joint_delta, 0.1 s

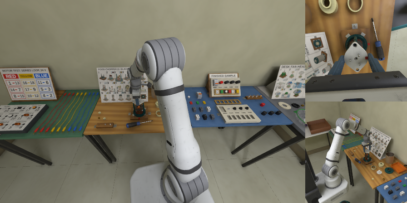R joints -13 28 102 0 50 113, 578 118 154, 0 0 -100, -98 18 0, 62. Torso joints 477. Base. Camera 3 133 710, 69 -15 -71, -21 -98 0

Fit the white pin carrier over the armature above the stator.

R500502504500494501490 B500500500
